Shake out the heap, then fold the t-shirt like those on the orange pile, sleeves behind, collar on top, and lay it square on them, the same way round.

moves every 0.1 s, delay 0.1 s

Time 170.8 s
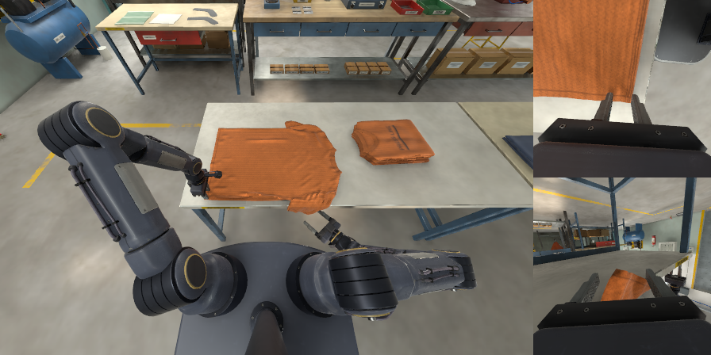C558 R555710328433511573426500433084e630638262 L432685344500600500500500400033e416557311 E500558

hold
hold
hold
hold
hold
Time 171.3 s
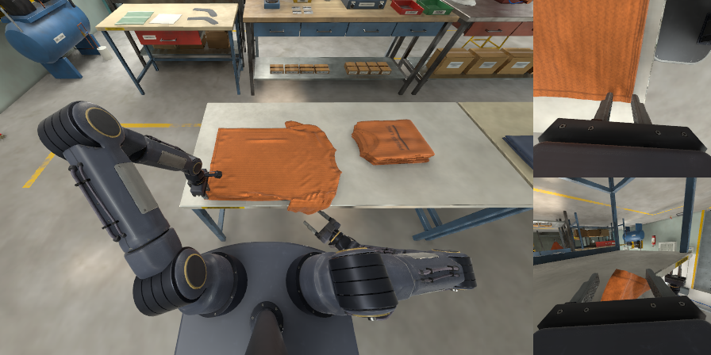C558 R555710328433511573426500433084e630638262 L432685344500600500500500400033e416557311 E500558

hold
hold
hold
hold
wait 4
R498499500501498501497
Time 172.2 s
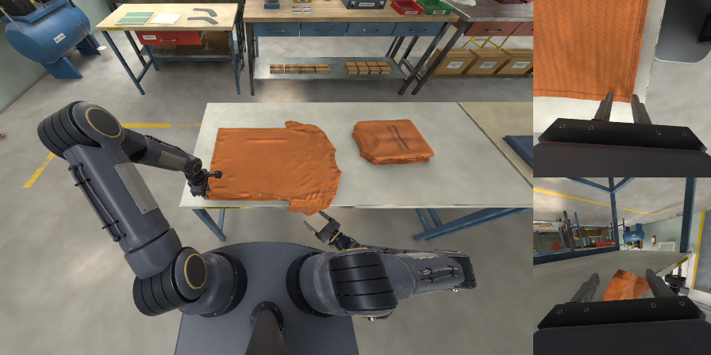C558 R555710328433511573426500433084e630638262 L432685344500600500500500400033e416557311 E500558

R496499502502496502500
R494499503502493502500
R492499504502491503500
R492499504503490504491
R492500504503491503491
